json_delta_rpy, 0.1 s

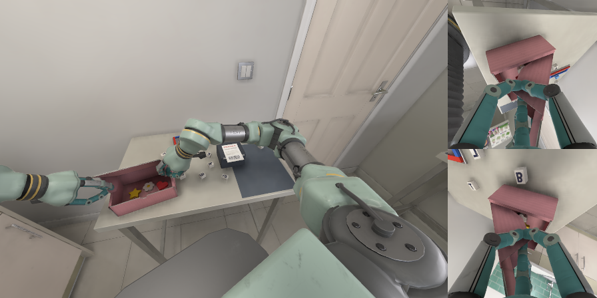R 511 -57 979, 42 42 -81, -82 56 -13, 1, tips 0 -5 145, 5 4 145, -12 8 149. L 546 143 978, 25 -54 -80, 96 24 13, 1, tips 0 4 145, 4 -5 145, -12 -7 149. Base. Camera 97 -44 1411, 63 -40 -66, -53 -85 0

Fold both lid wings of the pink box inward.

{"right": {"grip": 0.07}, "left": {"grip": 0.07}}
